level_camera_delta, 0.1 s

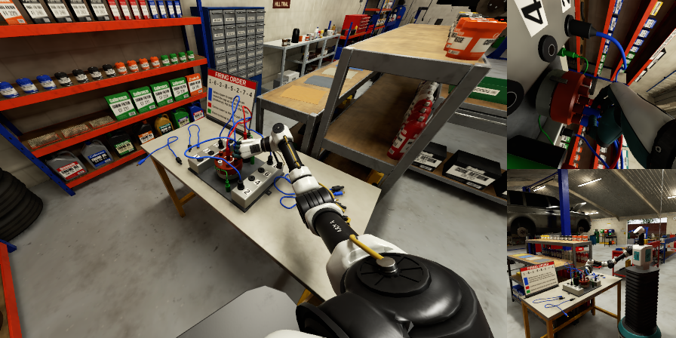R -70 500 647, -62 45 65, -75 -9 -66, 2, tips 14 35 105, 18 59 108, 6 45 63, -10 43 55, -22 42 50. Base. Head -30 42. Camera 652, 1 69 73, 100 -1 0

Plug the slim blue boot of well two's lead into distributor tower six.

R501511499499492498498t507522486i506475484m500500500r500500500l500500500 B500500500
